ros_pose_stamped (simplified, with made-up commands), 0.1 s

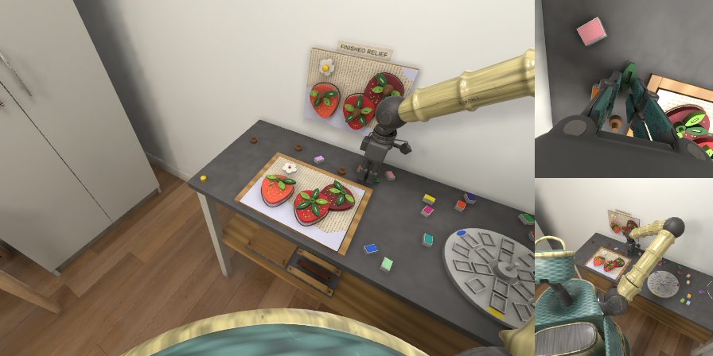R 657 -422 32, 0 0 -100, -75 66 0, 20. Base. Head -8 46. Camera 130 -12 612, 69 -10 -72, -14 -99 0
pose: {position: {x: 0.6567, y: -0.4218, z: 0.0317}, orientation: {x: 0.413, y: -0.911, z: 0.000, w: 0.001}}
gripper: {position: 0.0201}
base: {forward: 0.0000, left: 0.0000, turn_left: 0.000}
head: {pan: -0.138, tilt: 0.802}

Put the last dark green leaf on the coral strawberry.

pose: {position: {x: 0.6571, y: -0.4161, z: 0.0619}, orientation: {x: 0.423, y: -0.906, z: 0.000, w: 0.001}}
gripper: {position: 0.0143}
